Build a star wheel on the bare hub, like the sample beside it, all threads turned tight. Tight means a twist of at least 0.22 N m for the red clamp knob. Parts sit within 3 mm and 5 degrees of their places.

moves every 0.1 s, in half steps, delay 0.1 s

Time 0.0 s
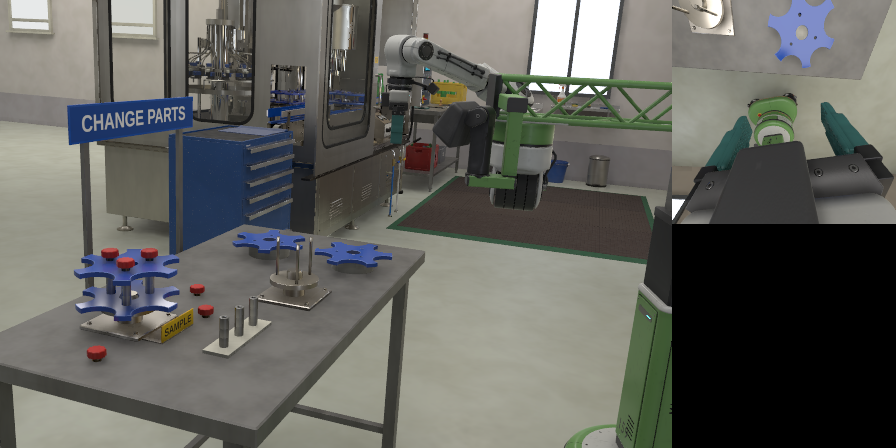C514 R543553709500600500509500600094e621524729

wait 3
Re502496504
Re503492506
R500502500e505488506
Re505488506
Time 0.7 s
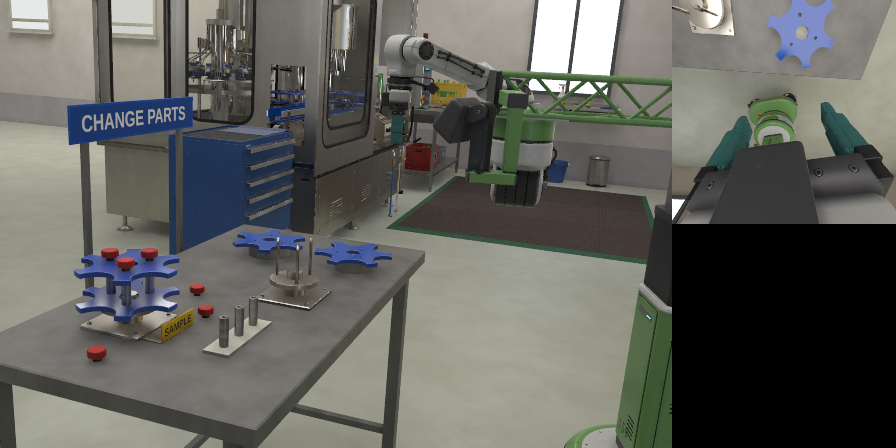C514 R543553709500600500509500600094e621522730

Re505486508
Re505484510
Re505482510
Re505482510
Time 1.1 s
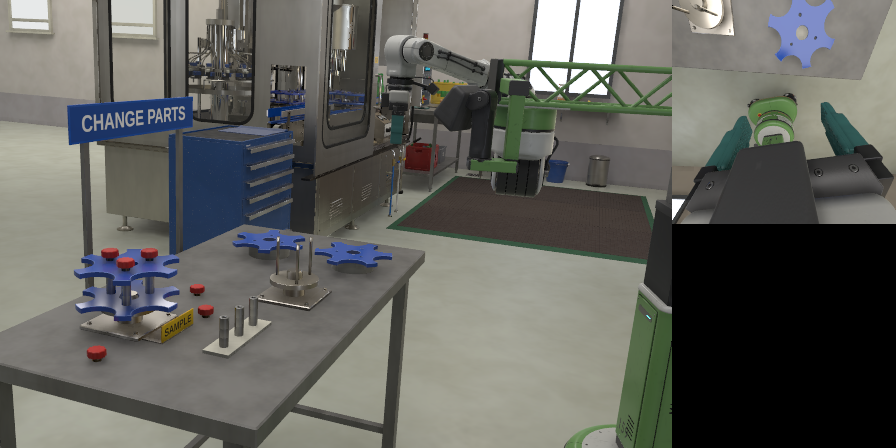C514 R543553709500600500509500600094e622519732

Re505482510
Re503480510
Re503480510
Re503480510
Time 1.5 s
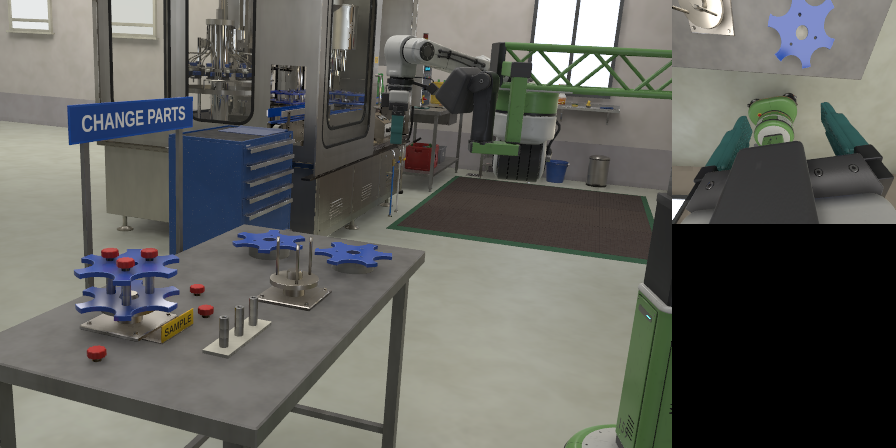C514 R543553709500600500509500600094e622514734

Re503480508
Re503480508
Re503480508
Re503480508
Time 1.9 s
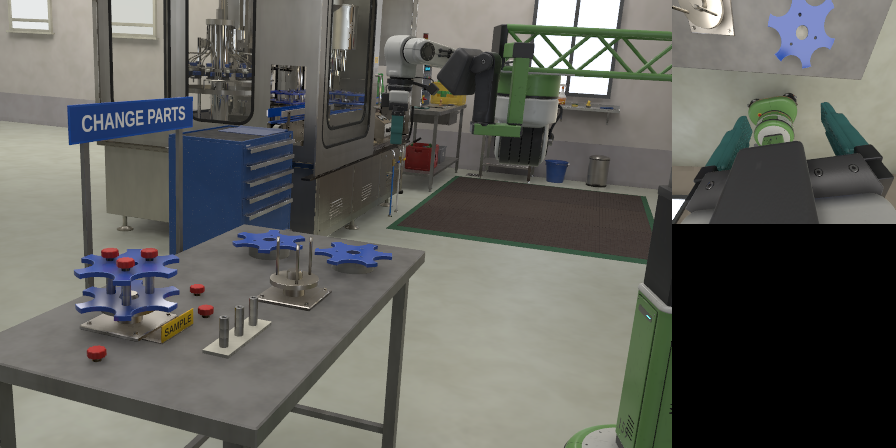C514 R543553709500600500509500600094e623510735

Re503482506
Re501486506
R502498500e501488506
Re500488504
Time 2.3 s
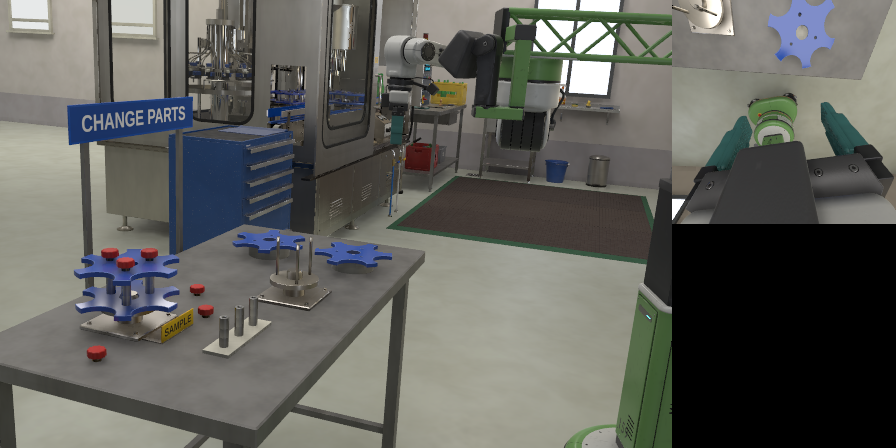C514 R543553709500600500509500600094e623507737

R500498500e500490502
Re500492502
hold
hold
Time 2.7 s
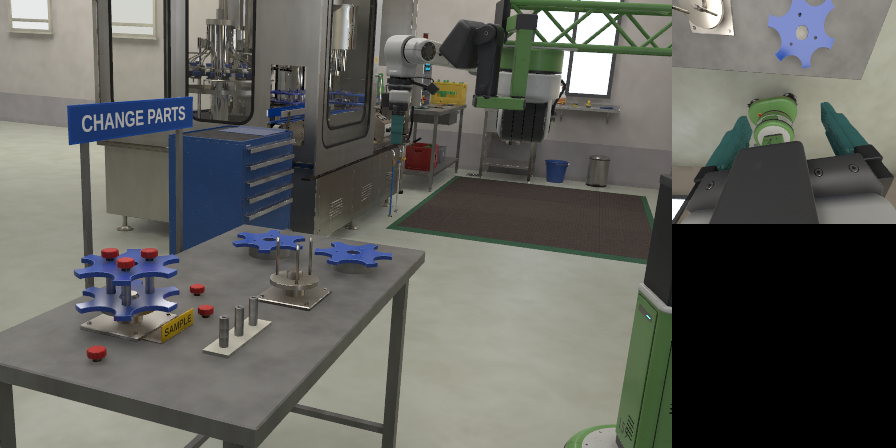C514 R543553709500600500509500600094e623505737

hold
hold
hold
B505505492
B513513479
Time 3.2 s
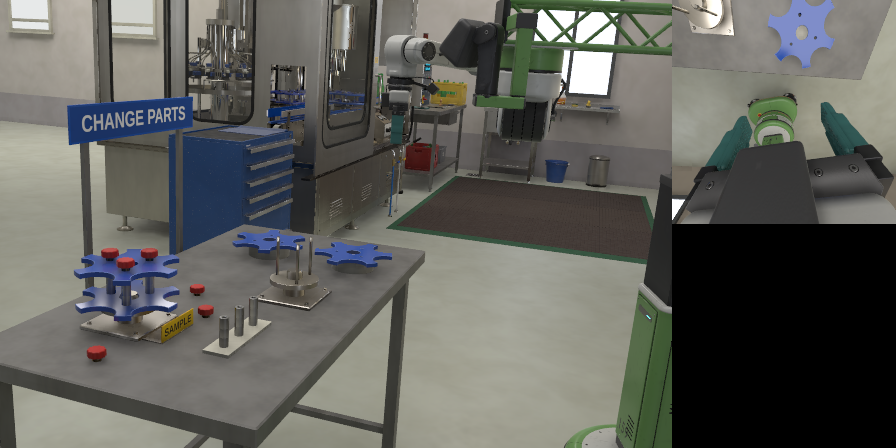C514 R543553710500600500510500600094e623505737

B522521465
B529528454
B533531448
B533531448
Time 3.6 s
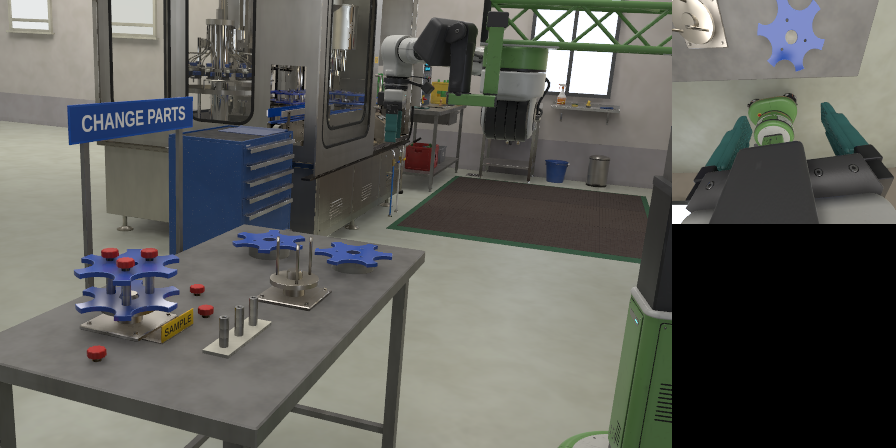C514 R540553719500600500523500597094e624505735

B530528453
B523521463
B514513478
hold
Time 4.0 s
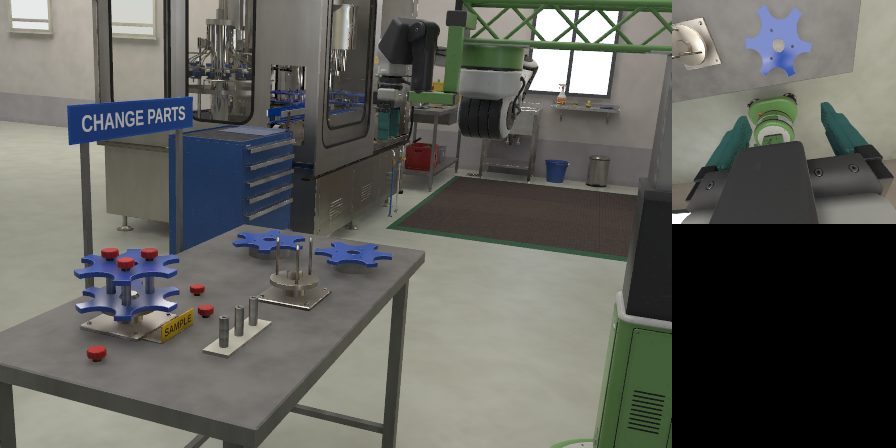C514 R538553726500600500533500594094e623505734

hold
hold
hold
hold
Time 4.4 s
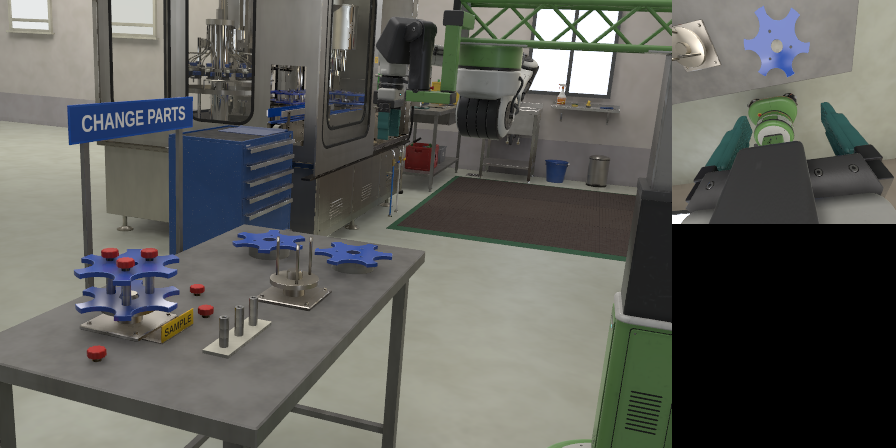C514 R538553727500600500534500594094e623505734

hold
R480516500500488500460
R458534502500474500460
R438550502500462500460
R428556503500454500500
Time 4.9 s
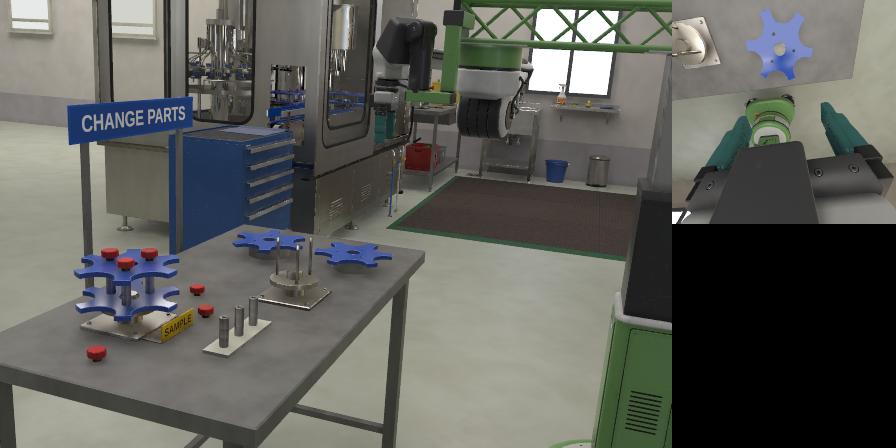C514 R533558727500600500522500598092e615510738

R422562503500452502460
R420564503500452502468e420540522
R422564501502452502500e419538516
R422562501502450502500e419542512
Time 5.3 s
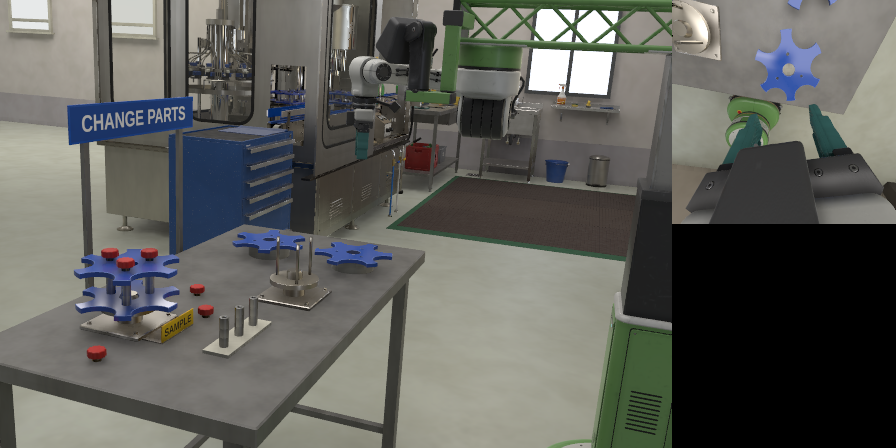C514 R516571728500600499487501599056e599520743

R422562503500450500500e425546509
R422564503500450500500e422542505
R422566503500452502500
R422566503500452502500
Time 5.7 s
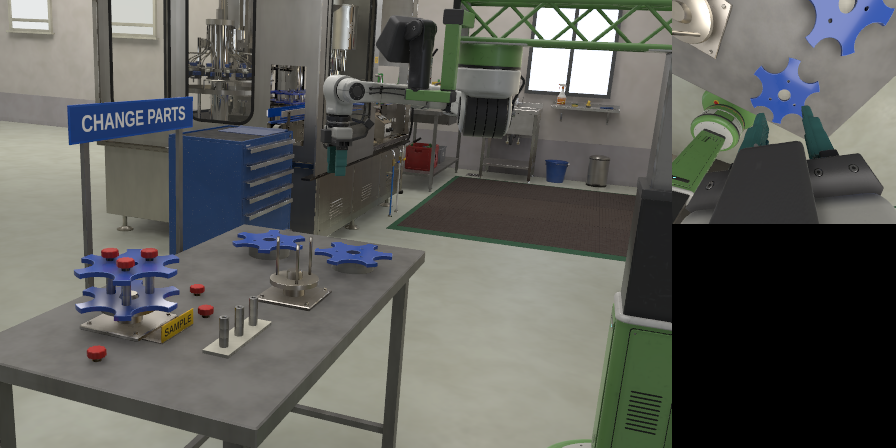C514 R500585728501600500453501588046e582529744

R422564503500452502500
R424566501502450502500e424532487
R424566503502450502500e428524485
R424566503500452502500
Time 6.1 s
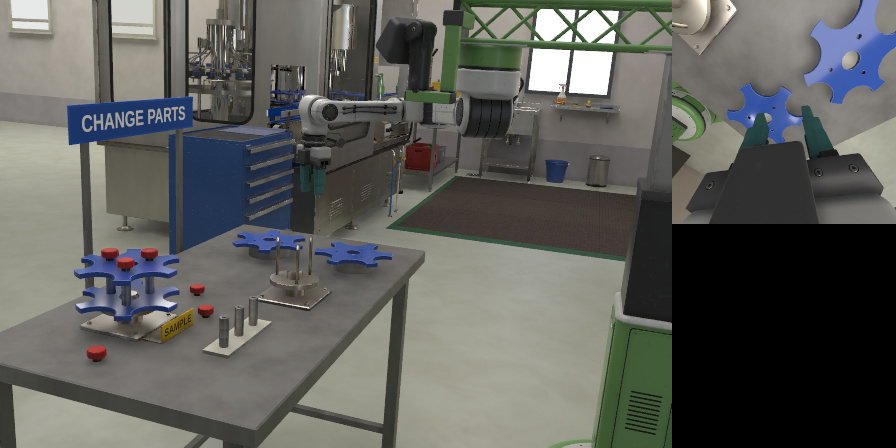C514 R486597728501600500428501569046e570535742

R424566505500452502500
R424566503500450502500
R428568503500452502500
R432568504500454502500
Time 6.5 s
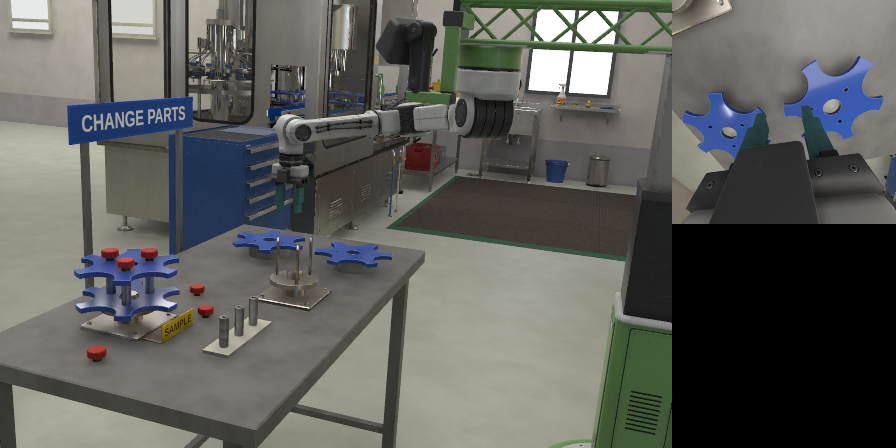C514 R468613729501600499406501535046e551543735

R442562503500458502500e441522465
R452554502500466502500
R468540503502474502500
R482530502502482502500
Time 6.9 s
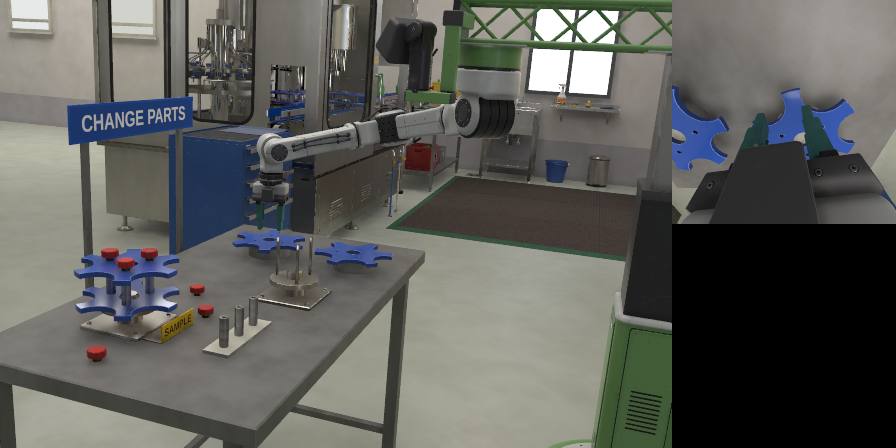C514 R457626729501600499400501508046e540548728

R492514501
hold
R500500500500500500500
hold
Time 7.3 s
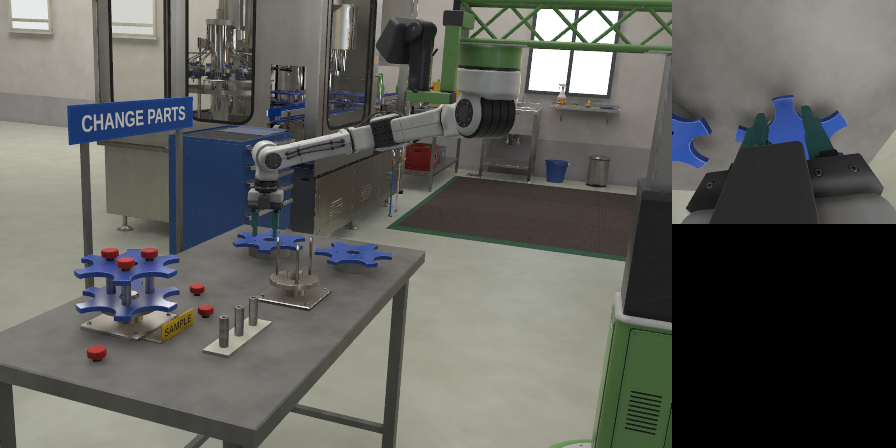C514 R455629729500600500400500502046e539549727

hold
R502518502
R502540502
R500552500500502500500
R498548500
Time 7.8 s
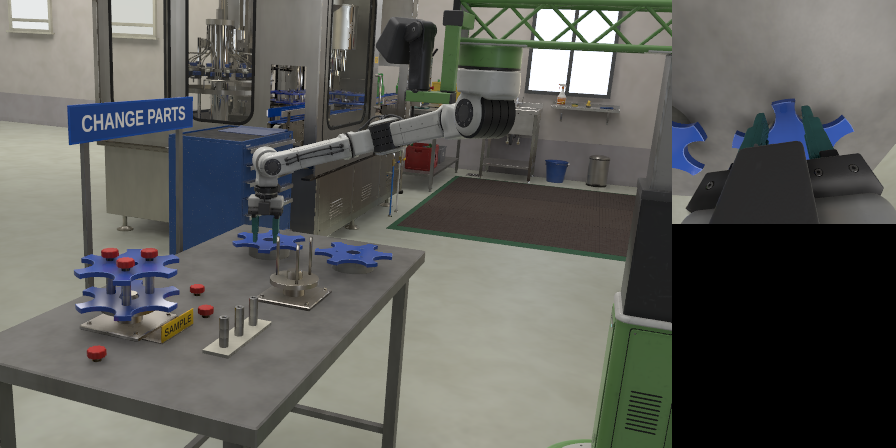C514 R455636730500600500400500502046e538553725

R500540502
R500528502
R502514500
R502504500
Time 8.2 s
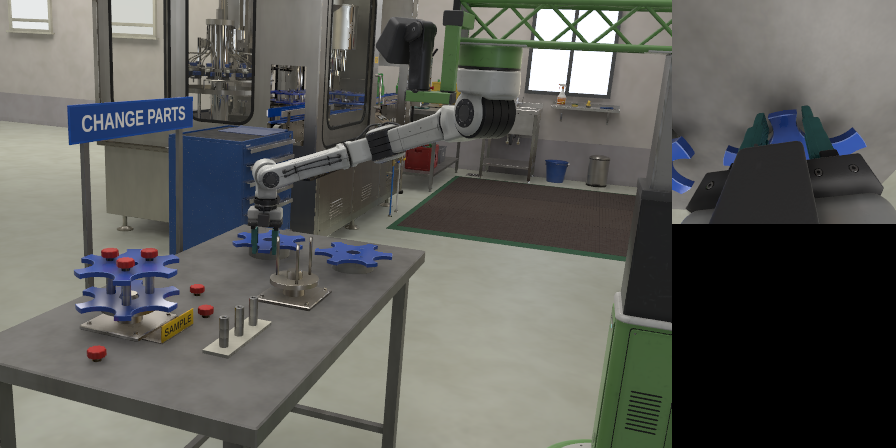C514 R455642730500600500400500503046e537557723

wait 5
R500498500500500500460
R500498500500500500460
R500500500500500500460
hold
R500500498
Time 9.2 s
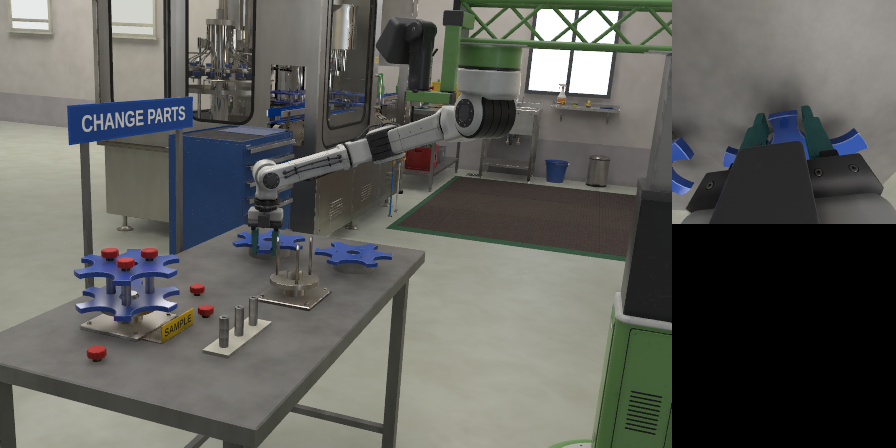C514 R455642730500600500400500503041e537557723

R500498498500500500460
hold
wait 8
R500498502
hold
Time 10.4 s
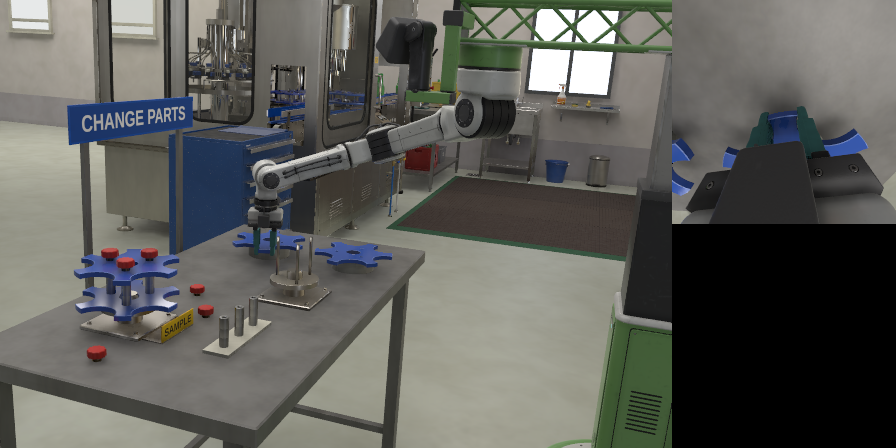C514 R455642730500600500400500503035e537557723

hold
hold
R500490500
R500484500e503486506
R500474500e503480510
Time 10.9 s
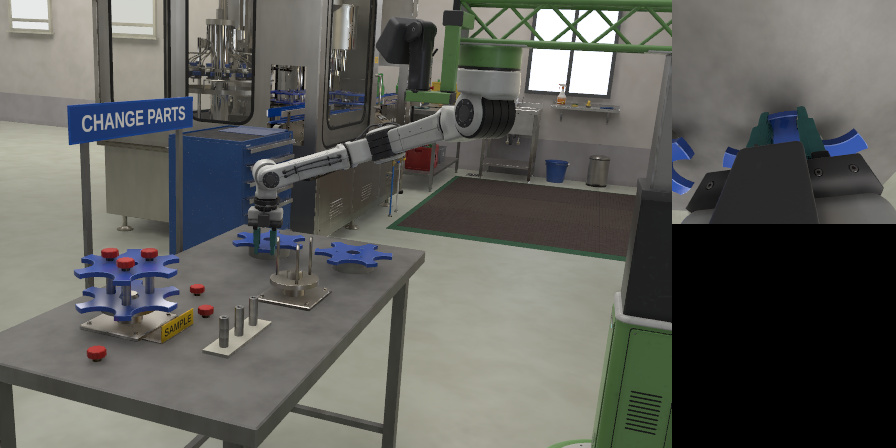C514 R455641730500600499400500503034e537556724

R500470500
R502478500
hold
R500496502
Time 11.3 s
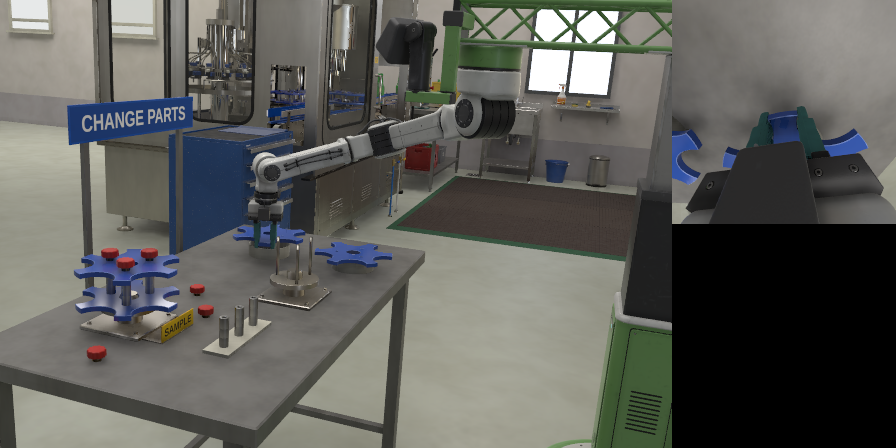C514 R455637730500600499400500503034e538554725

hold
hold
R499476486502508500500
R497452466502516500500
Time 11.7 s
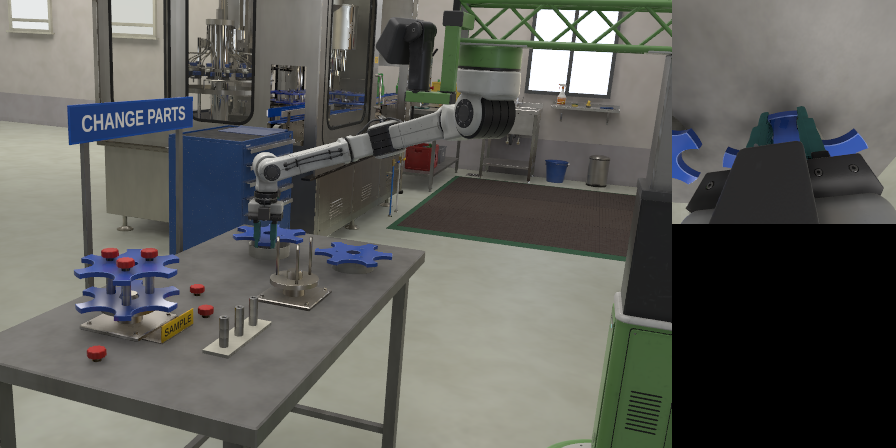C514 R455636729500600499400500505034e538553725

R499436442502524500500
R503436421502528500500e507472511
R508440411502528500500e505470510
R513444404502528500500e501476506
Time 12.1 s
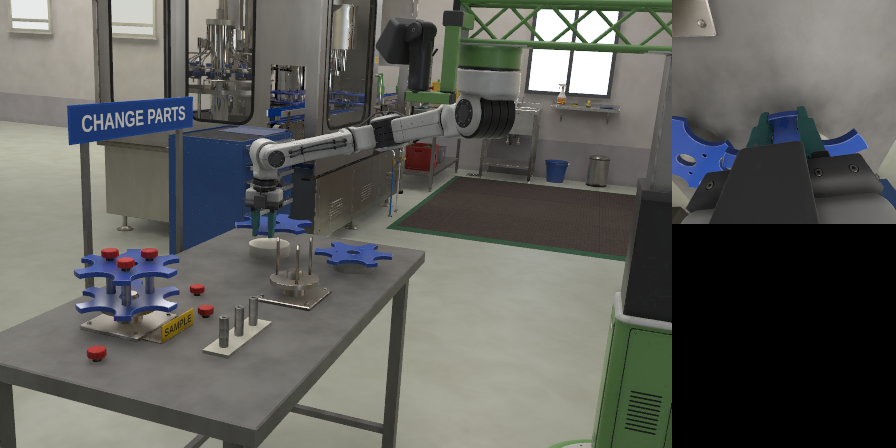C514 R456623714500600500403500524034e539548728

R517448402500530500500e498486502
R521452402500530500500e494490499
R525458401500530498500e492490497
R529460399500530498500e489492495
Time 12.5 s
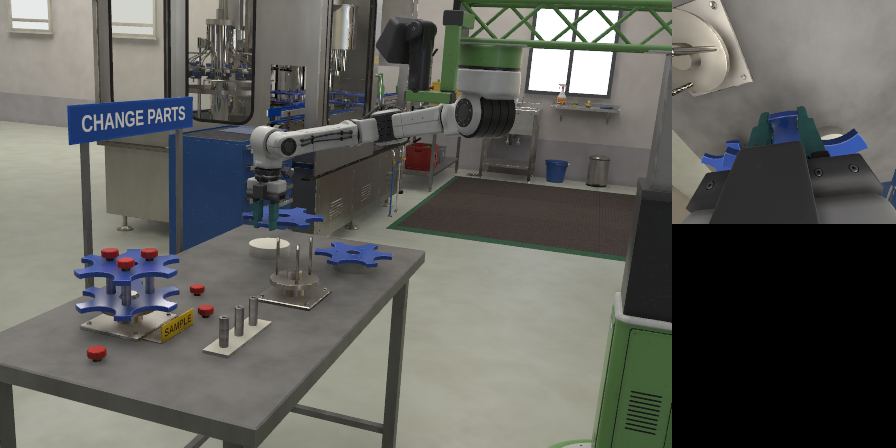C514 R460613694499600500411499545034e538545728

R533464399500530498500e485496491
R537468400502528500500e481498488
R539476400502528500500e479500486
R541484404500528498500e478506484
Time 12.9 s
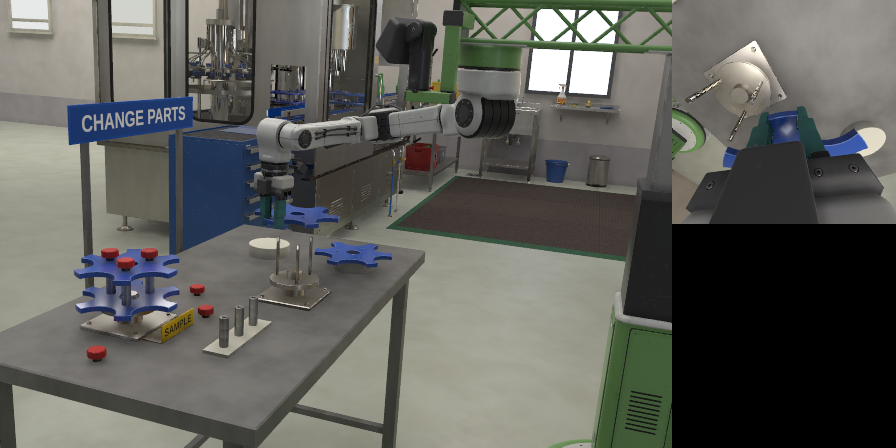C514 R467606673499600501423499564034e535545726

R540496414500524498500e478512482
R536506430500520498500e482514484
R526516453500516498500
R514520477502510498500
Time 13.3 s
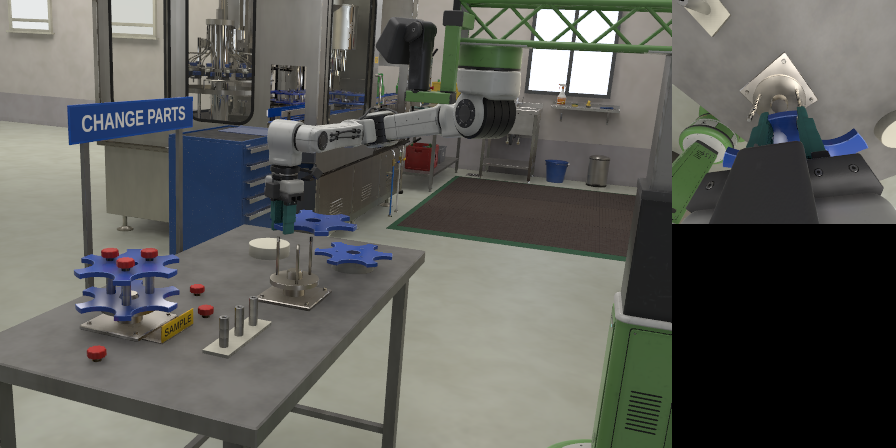C514 R474607658499600500434499575034e532548723

R505514489502504498500
hold
R502498500
R502498500500500498500
hold
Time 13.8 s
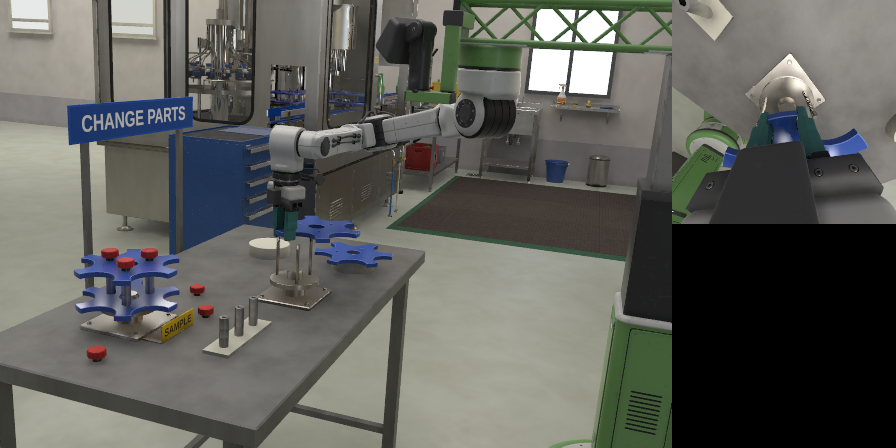C514 R475609657500600500435499576034e532550722

hold
R478496482
R454496464
R448498457
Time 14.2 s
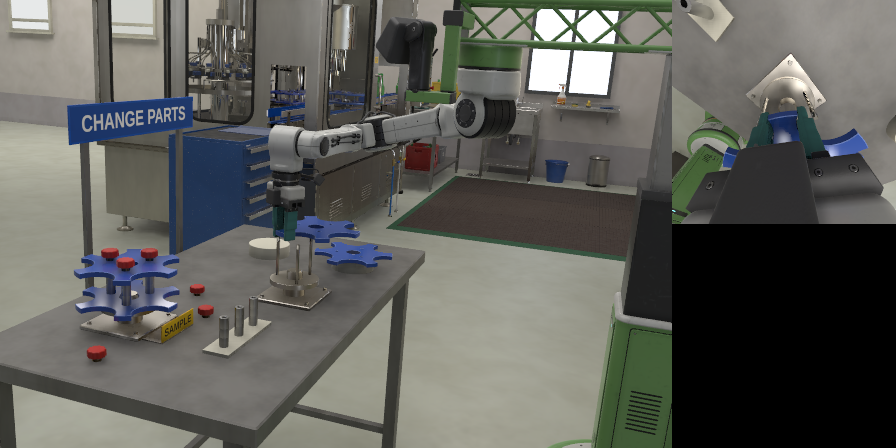C514 R473609656500600500436500577034e530550721

R456498464
R470498475
R480498482
R491506493
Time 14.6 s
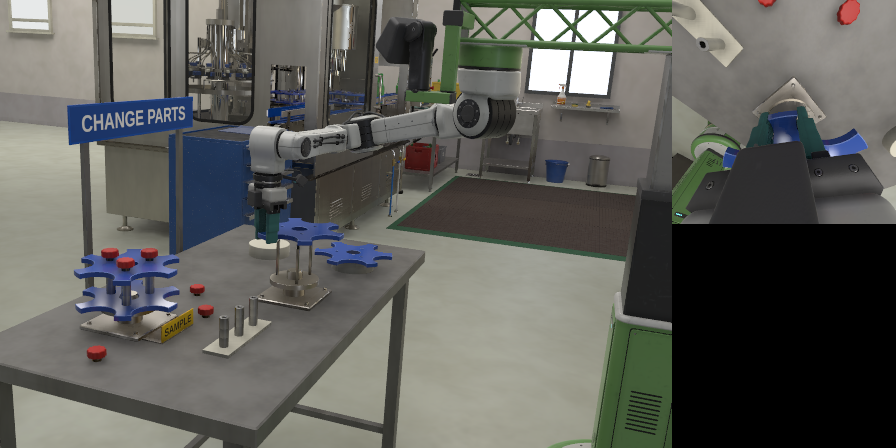C514 R463610648500600500436500576034e520550712

R498516498
R500522502e500506498
R500522500e500506498
R502520500e500508496
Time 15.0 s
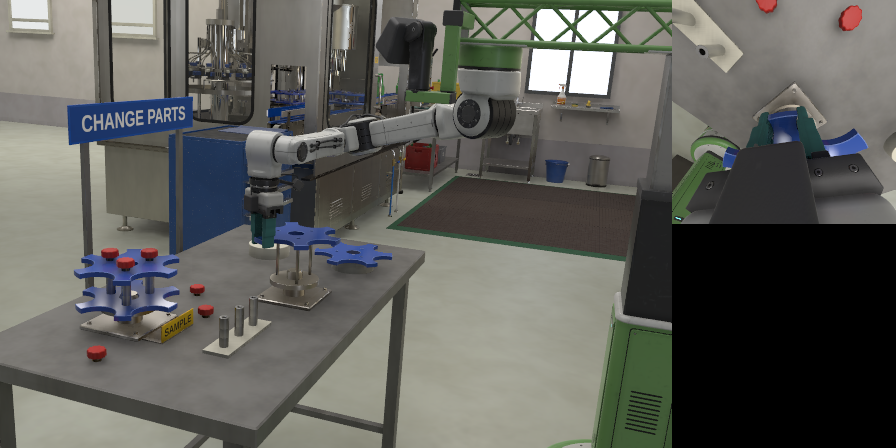C514 R463613647500600500436500576034e520552711

R502518500e502508498
R502510500e500504498
hold
R500498500
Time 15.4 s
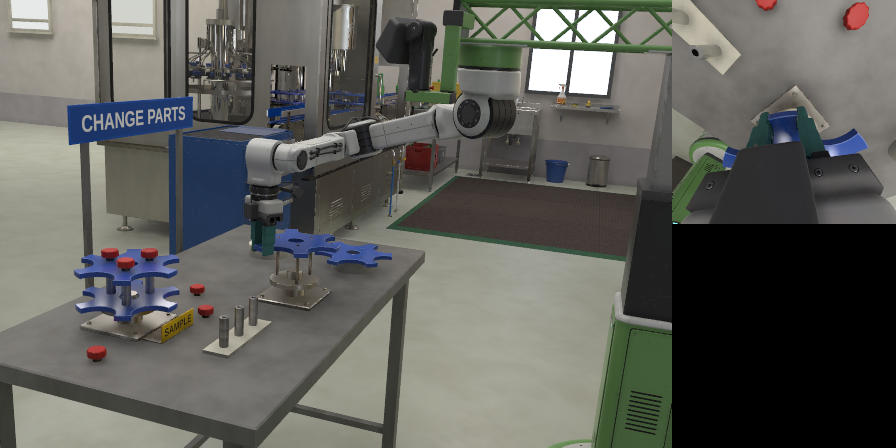C514 R463617647500600500436500576034e521553711

hold
hold
R500524502
R500550502
R502568500
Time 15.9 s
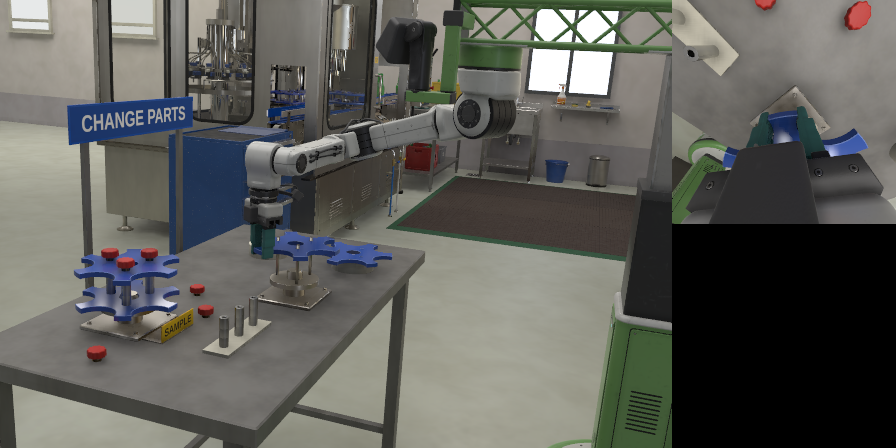C514 R462622647500600500436500576035e521556710

R502568500e505530489
R502560500e503524490
R500546500e503520490
R502532500e501516492
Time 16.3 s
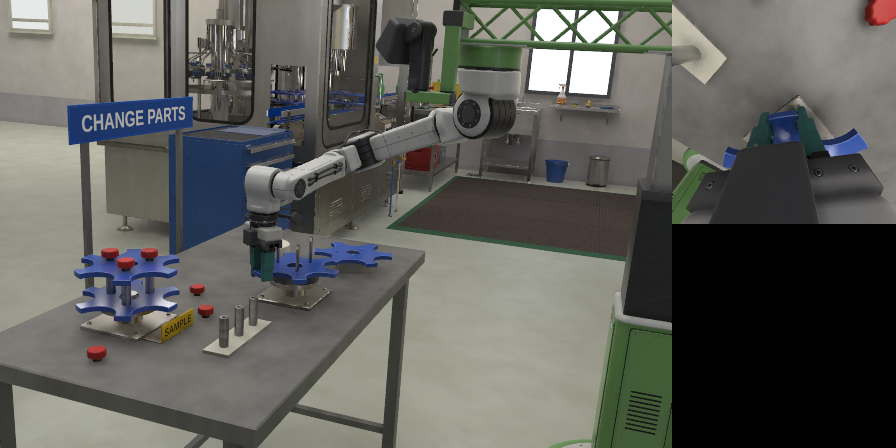C514 R463635647500600500436500576034e522562708

R502520500e499508494
R502508500
hold
hold
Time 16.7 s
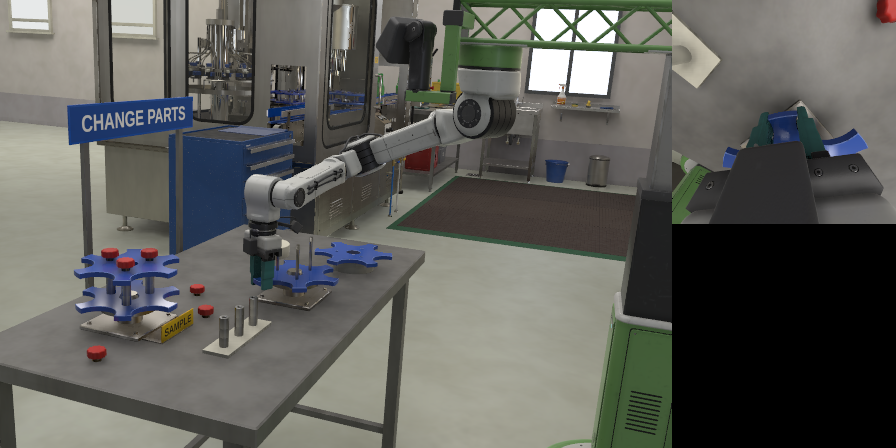C514 R463638647500600500436500576034e522564707

R500498500
hold
R500500500500500500511
hold
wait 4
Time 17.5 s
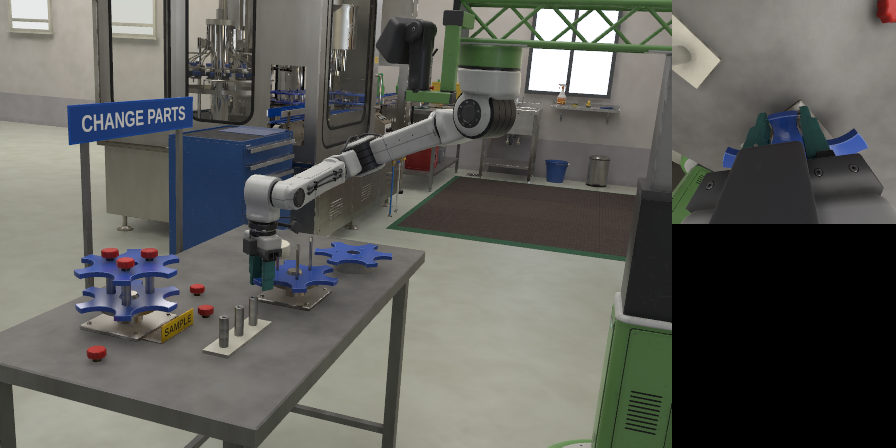C514 R463638647500600500436500576045e522564707

R500484500
R500456500
R500426500
R500404500e492452517
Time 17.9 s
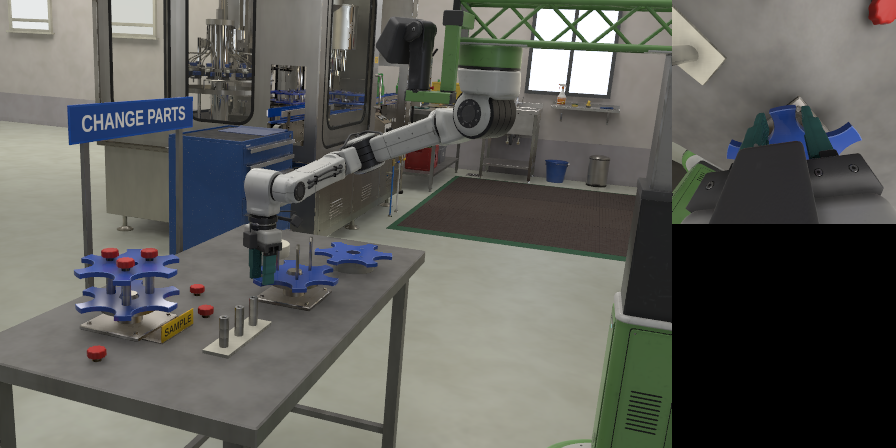C514 R463630647500600500436500576046e522560708

R500394500e490442517
R500392500e489440515
R502400500e491446511
R502414500e493450509
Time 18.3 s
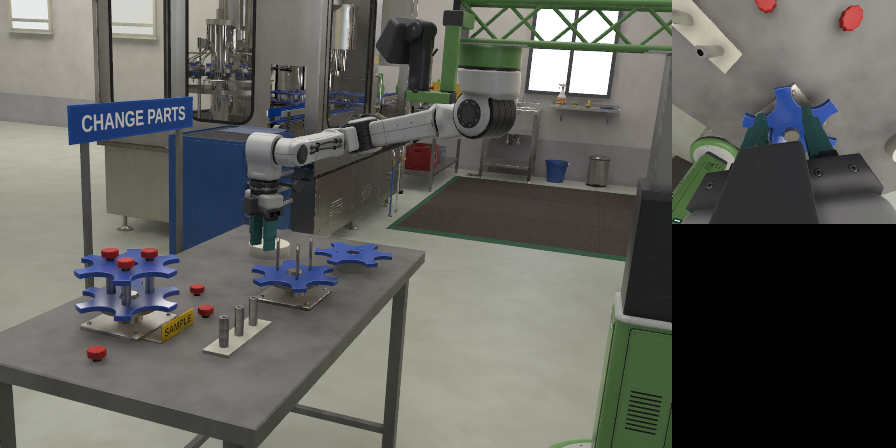C514 R463608647500600500436500576046e520548711

R500432500e494464505
R500450500e494474501
R500470500
R500486500
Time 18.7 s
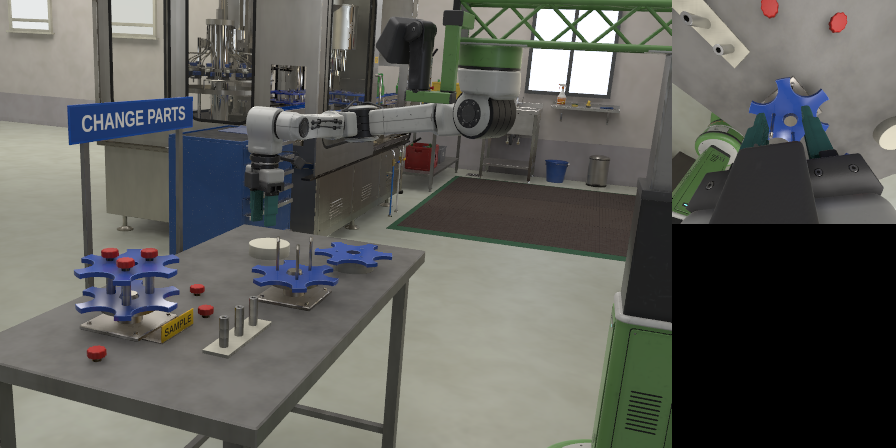C514 R463597647500600500436500576046e519542712

hold
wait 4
R500502500
hold
hold
